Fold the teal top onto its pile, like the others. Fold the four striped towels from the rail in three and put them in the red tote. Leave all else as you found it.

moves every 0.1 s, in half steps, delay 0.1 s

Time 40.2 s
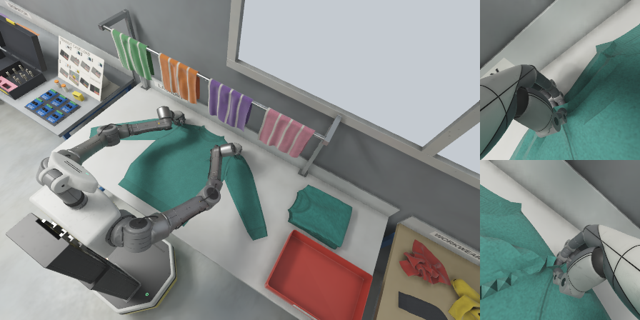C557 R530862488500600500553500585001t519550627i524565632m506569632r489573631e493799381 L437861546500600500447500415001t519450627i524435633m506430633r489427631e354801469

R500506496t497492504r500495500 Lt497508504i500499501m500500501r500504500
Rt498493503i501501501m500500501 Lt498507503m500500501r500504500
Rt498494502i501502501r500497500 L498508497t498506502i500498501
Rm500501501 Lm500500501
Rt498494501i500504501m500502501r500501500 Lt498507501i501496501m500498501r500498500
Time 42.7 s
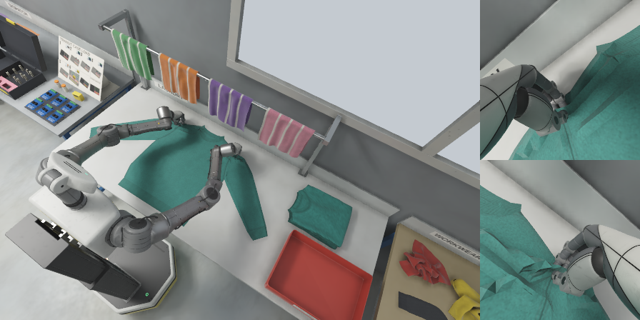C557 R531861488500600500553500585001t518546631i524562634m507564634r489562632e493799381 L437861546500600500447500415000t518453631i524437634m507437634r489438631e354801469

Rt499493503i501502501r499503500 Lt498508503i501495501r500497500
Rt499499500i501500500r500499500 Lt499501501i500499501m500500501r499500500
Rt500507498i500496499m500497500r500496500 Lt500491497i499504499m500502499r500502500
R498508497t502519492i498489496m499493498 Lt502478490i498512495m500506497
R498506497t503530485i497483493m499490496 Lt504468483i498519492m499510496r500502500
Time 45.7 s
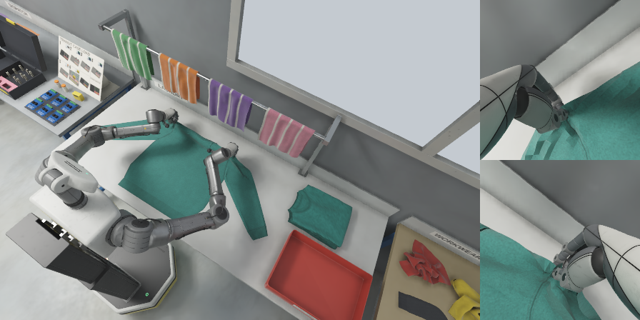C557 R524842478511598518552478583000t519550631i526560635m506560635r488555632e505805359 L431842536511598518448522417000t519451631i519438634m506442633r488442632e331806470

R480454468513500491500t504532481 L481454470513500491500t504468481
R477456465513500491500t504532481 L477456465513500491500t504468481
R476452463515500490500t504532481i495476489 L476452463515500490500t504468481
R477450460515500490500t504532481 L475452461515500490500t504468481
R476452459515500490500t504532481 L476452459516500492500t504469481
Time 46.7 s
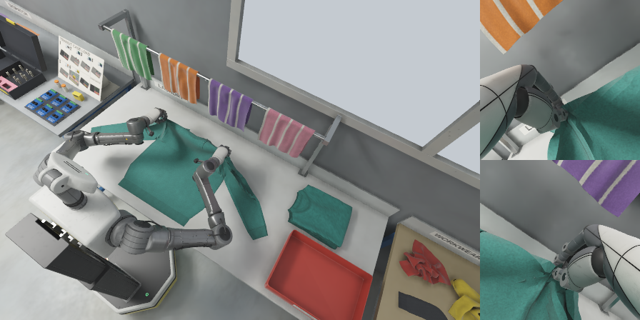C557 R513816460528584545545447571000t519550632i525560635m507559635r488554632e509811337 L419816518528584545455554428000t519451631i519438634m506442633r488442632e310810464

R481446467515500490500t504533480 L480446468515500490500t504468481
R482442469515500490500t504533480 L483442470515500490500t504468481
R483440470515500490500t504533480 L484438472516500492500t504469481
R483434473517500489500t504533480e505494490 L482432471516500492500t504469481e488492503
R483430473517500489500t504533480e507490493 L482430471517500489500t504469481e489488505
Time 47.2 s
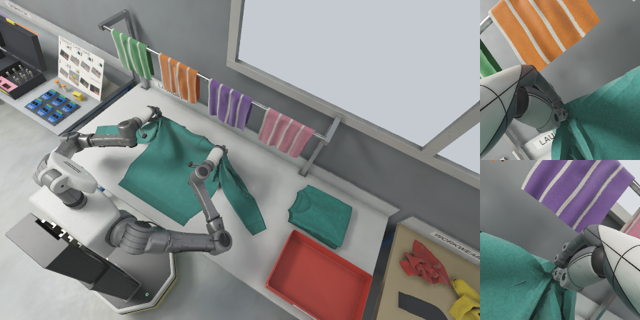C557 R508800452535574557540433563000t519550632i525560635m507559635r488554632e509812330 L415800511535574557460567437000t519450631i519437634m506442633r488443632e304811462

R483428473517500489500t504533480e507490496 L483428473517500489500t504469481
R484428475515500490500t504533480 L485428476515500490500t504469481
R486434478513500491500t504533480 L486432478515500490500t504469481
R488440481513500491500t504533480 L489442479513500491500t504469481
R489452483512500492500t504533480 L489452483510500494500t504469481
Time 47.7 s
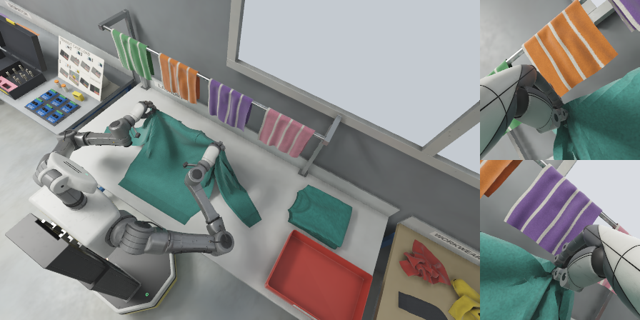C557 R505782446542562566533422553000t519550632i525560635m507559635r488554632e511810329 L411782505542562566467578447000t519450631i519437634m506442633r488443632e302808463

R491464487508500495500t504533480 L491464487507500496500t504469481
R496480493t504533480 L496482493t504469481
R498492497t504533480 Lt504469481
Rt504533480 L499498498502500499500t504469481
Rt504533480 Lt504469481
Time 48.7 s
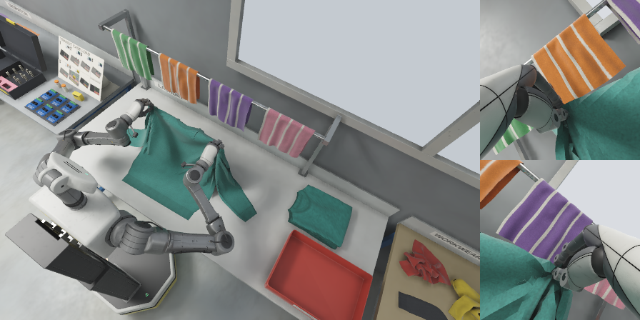C557 R503776444543558569531419549000t519550632i525560635m507559635r488554632e511809328 L410776503543558569469581451000t519450631i519437634m506442633r488443632e302808463

Rt504533480 L494492490t504469481 B460499502
Rt504533480 Lt504469481 B448499502
Rt504533480 Lt504469481 B442499502
Rt504533480 Lt504469481 B440499502
Rt504533480 Lt504469481 B442499503
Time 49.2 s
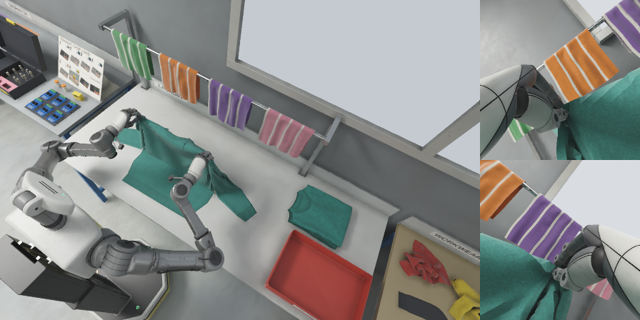C557 R489775423543558570530418549000t519550632i525560635m507559635r488554632e500809310 L395775481543558569470582451000t519450631i519437634m506442633r488443632e289808444

Rt504533480 Lt504469481 B449498503
Rt504533480 Lt504469481 B458499502
Rt504533480 Lt504469481 B471499501
Rt504533480 Lt504469481 B486500500
Rt504533480 Lt504469481
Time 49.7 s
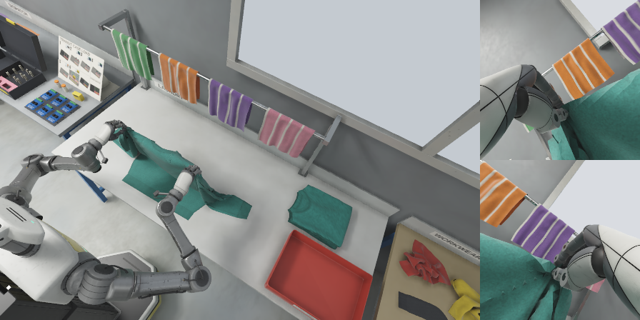C557 R477775405542558570530418549000t519550632i525560635m507559635r488554632e487809291 L382775462543558570470582451000t519450631i519437634m506442633r488443632e276808422

Rt504533480 Lt504469481
Rt504533480 Lt504469481
Rt504533480 Lt504469481
Rt504533480 Lt504469481
Rt504533480 Lt504469481
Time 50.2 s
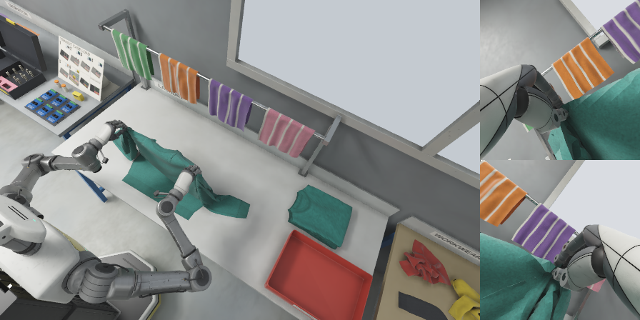C557 R477776406542558570530418550000t519550632i525560635m507559635r488554632e486809290 L383776463543558570470582450000t519450631i519437634m506442633r488443632e275808422

Rt504533480 Lt504469481
Rt504533480 Lt504469481
Rt504533480 Lt504469481
Rt504533480 Lt504469481
Rt504533480 Lt504469481
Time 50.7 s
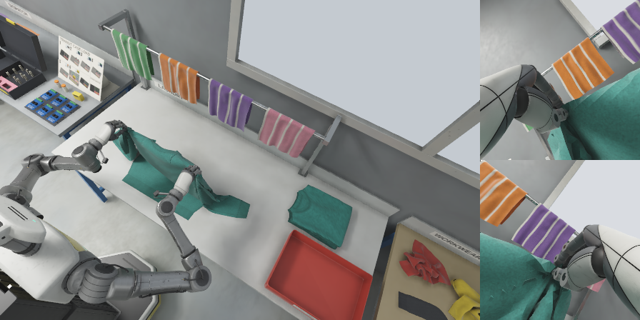C557 R477776406542558570530419550000t519550632i525560635m507559635r488554632e486809290 L383776463543558570470582450000t519450631i519437634m506442633r488443632e275808422

R500484500502500499500t504533480 L500484500502500499500t504469481
R501466502503500498500t504533480 L502466503503500498500t504469481
R504450502505500497500t504533480 L505448504505500497500t504469481
R504440502507500496500t504533480 L504440502507500496500t504469481
R504432502508500495500t504533480e513468525 L504434502508500495500t504469481e516468523
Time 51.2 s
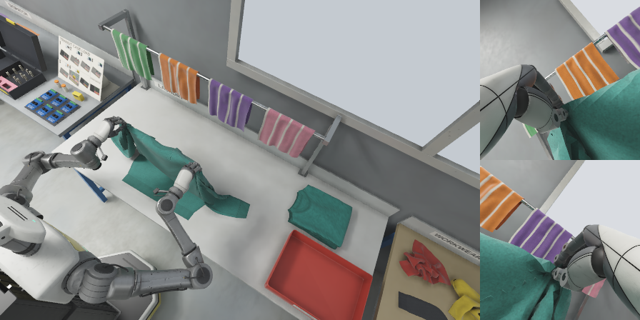C557 R478768407543555571529417547000t519550632i525560635m507559635r488554632e488807293 L384768464544555571472583452000t519450631i519437634m506442633r488443632e277805424

R505428504508502495500t504533480e516462525 L505428504508500495500t504469481
R505424504508502495500t504533480 L506422506508500495500t504469481
R505422504508500495500t504533480 L506420506508500495500t504469481
R505418504510500494500t504533480 L507418507510500494500t504469481
R506416506511500495500t504533480e511460529 L507416507511500495500t504469481e521458522
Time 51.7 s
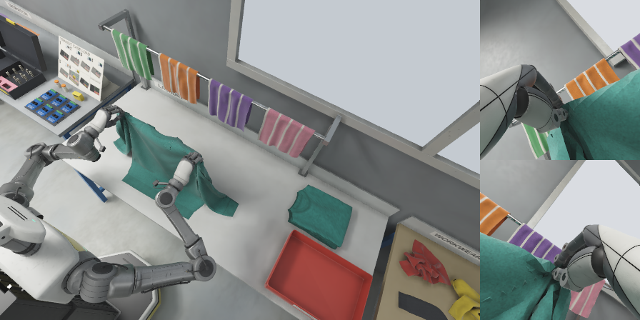C557 R479749409546548575525412541000t519550632i525560635m507559635r488554632e491797299 L386749466546548575475588459000t519450631i519437634m506442633r488443632e283796430

R506416506510500494500t504533480e511456529 L506416506510502494500t504469481e520454521
R505416504510500494500t504533480e510458527 L505418504510500494500t504469481e522458520
R504418502510500494500t504533480e507460526 L506420506510500494500t504469481e525462517
R505422504510500494500t504533480e504462526 L506420506508500495500t504469481e524462516
R505428504508500495500t504533480e503466524 L506428506508502495500t504469481e522464512
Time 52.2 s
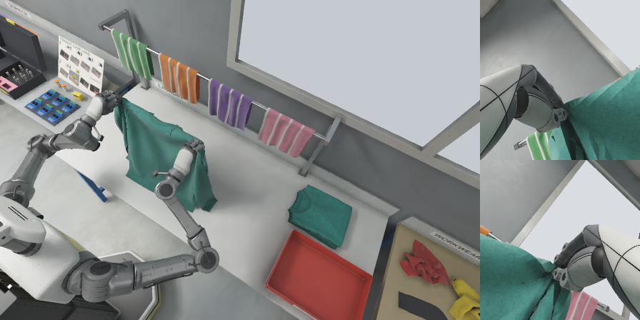C557 R481727411548539578520408534000t519550632i525560635m507559635r488554632e494786306 L388727469548539578480592467000t519450631i519437635m506443633r488443632e289785436

R504432502508500495500t504533480e500470523 L505432504508502495500t504469481
R504438502507500496500t504533480e501470521 L502438503508500495500t504469481
R503446501508500497500t504533480e498474520 L501444502507500496500t504469481
R503454501508500497500t504533480e497480518 L503454501505500497500t504469481
R500462500505500497500t504533480e498484513 L503462501505500497500t504469481
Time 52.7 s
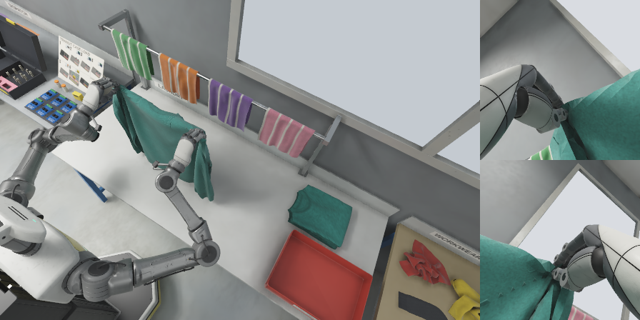C557 R483711413550533580518406528000t519550632i525560635m507559635r488554632e495777312 L390711471550533580483594472000t519450631i519437635m506442633r488443632e293775439

R500476500t504533480 L500478500t504469481
Rt504533480 Lt504469481
R498496497502500499500t504533480 L498496497t504469481
Rt504533480 Lt504469481
Rt504533480 Lt504469481
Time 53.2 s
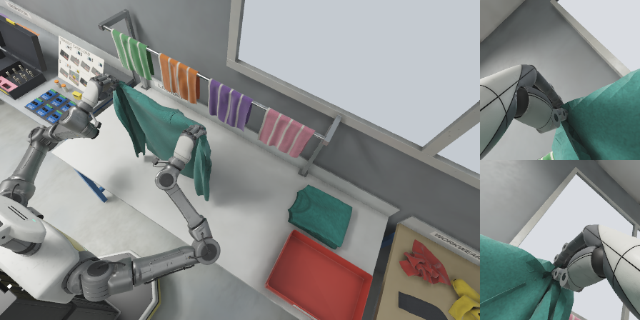C557 R483707413550531581516405526000t519550632i525560635m507559635r488554632e495774313 L390707471550531581484595474000t519450631i519437635m506443633r488443632e295773439

Rt504533480 Lt504469481
Rt504533480 Lt504469481
Rt504533480 Lt504469481
R498498497t504533480 Lt504469481
Rt504533480 Lt504469481
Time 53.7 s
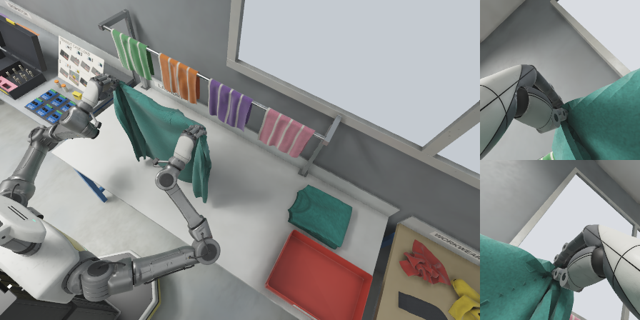C557 R483707413550531581516405526000t519550632i525560635m507559635r488554632e495774313 L390707471550531581484595474000t519450631i519437635m506443633r488443632e295773439

Rt504533480 Lt504469481
Rt504533480 Lt504469481
Rt504533480 Lt504469481
Rt504533480 Lt504469481
Rt504533480 Lt504469481
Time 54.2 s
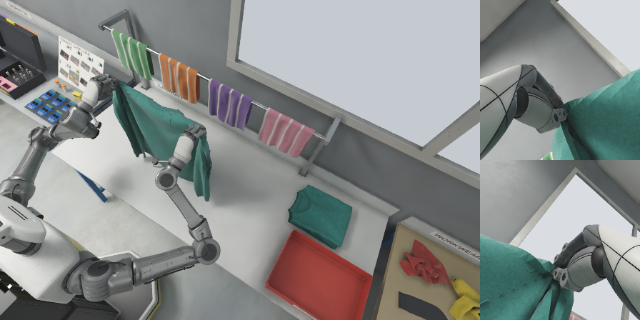C557 R483707413550531581516405526000t519550632i525560635m507559635r488554632e495774313 L390707471550531581484595474000t519450631i519437635m506443633r488443632e295773439

Rt504533480 Lt504469481
Rt504533480 Lt504469481
Rt504533480 Lt504469481
Rt504533480 Lt504469481
Rt504533480 Lt504469481
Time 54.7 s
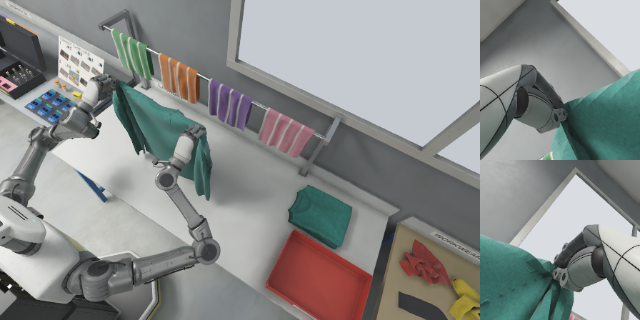C557 R483707413550531581516405526000t519550632i525560635m507559635r488554632e495774313 L390707471550531581484595474000t519450631i519437635m506443633r488443632e295773439

Rt504533480 Lt504469481
Rt504533480 Lt504469481
Rt504533480 Lt504469481
Rt504533480 Lt504469481
Rt504533480 Lt504469481
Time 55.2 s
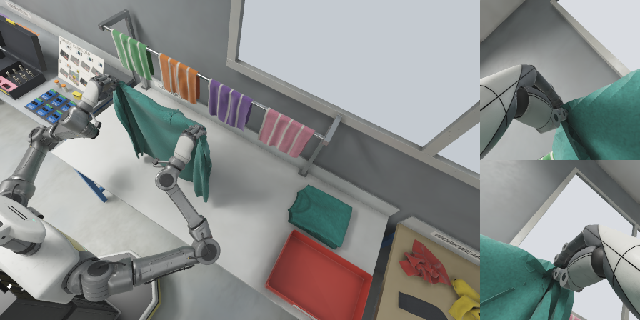C557 R483707413550531581516405526000t519550632i525560635m507559635r488554632e495774313 L390707471550531581484595474000t519450631i519437635m506443633r488443632e295773439

Rt504533480 Lt504469481
Rt504533480 Lt504469481
Rt504533480 Lt504469481
Rt504533480 Lt504469481
Rt504533480 Lt504469481
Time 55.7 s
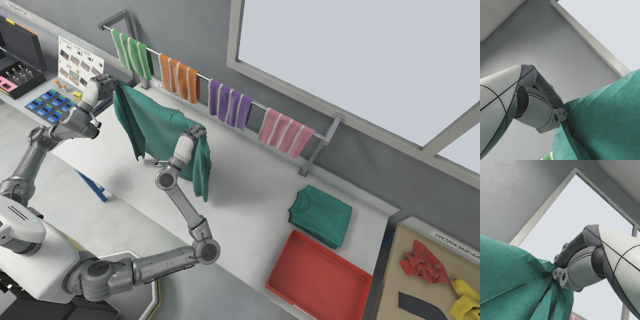C557 R483707413550531581516405526000t519550632i525560635m507559635r488554632e495774313 L390707471550531581484595474000t519450631i519437635m506443633r488443632e295773439

Rt504533480 Lt504469481
Rt504533480 Lt504469481
Rt504533480 Lt504469481
Rt504533480 Lt504469481
Rt504533480 Lt504469481
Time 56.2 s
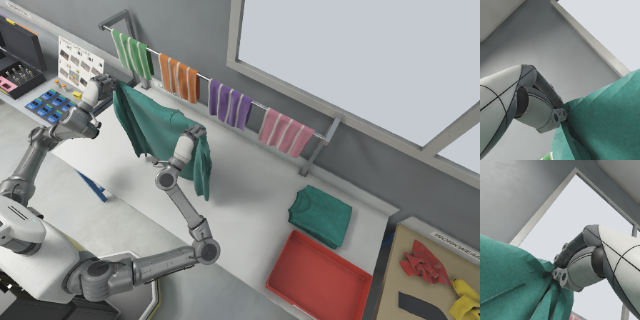C557 R483707413550531581516405526000t519550632i525560635m507559635r488554632e495774313 L390707471550531581484595474000t519450631i519437635m506443633r488443632e295773439

Rt504533480 Lt504469481
Rt504533480 Lt504469481
Rt504533480 Lt504469481
Rt504533480 Lt504469481
Rt504533480 Lt504469481
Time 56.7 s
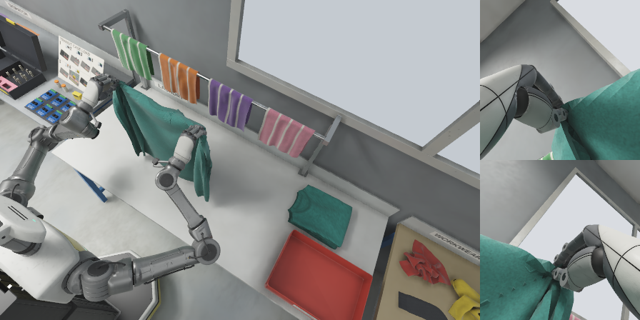C557 R483707413550531581516405526000t519550632i525560635m507559635r488554632e495774313 L390707471550531581484595474000t519450631i519437635m506443633r488443632e295773439

Rt504533480 Lt504469481
Rt504533480 Lt504469481
Rt504533480 Lt504469481
Rt504533480 Lt504469481
R501498502500496500500t504533480 L498498501500506500500t504469481
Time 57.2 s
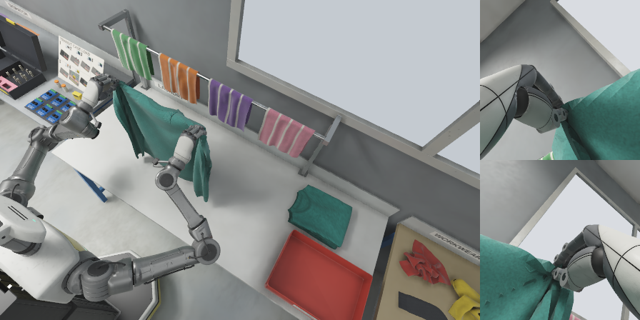C557 R483707413550531581516405526000t519550632i525560635m507559635r488554632e495774313 L390707471550531581484595474000t519450631i519437635m506443633r488443632e295773439

R506498506500488500500t504533480 L503498508501514502500t504469481
R508496509497480499500t504533480 L503496512501520502500t504469481
R511496510497476499500t504533480 L504496514500522500500t504469481
R514496510498474501500t504533480 L506496517498526501500t504469481
R516498514498472501500t504533480 L507496519499528503500t504469481
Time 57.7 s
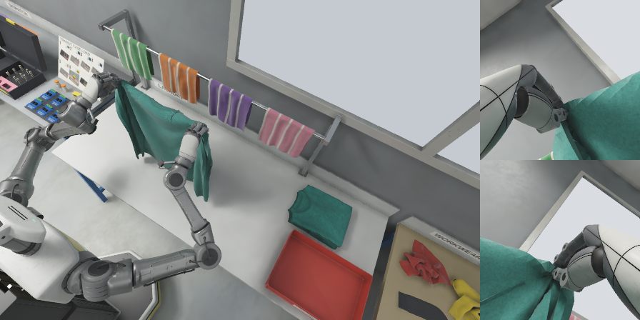C557 R485707416538533587512405530000t519550632i525560635m507559635r488554632e496774309 L392707474561532572479595476000t519450631i519437635m506443633r488443632e290773439

R517496516499470498500t504533480 L507496522499532503500t504469481
R516498518499466498500t504533480 L507498522499534503500t504469481
R518498517497464499500t504533480i495476488 L508496524499536503500t504469481
R518498517496464500500t504533480 L509496525499536503500t504469481
R518496517497464499500t504533480 L509496525499536503500t504469481
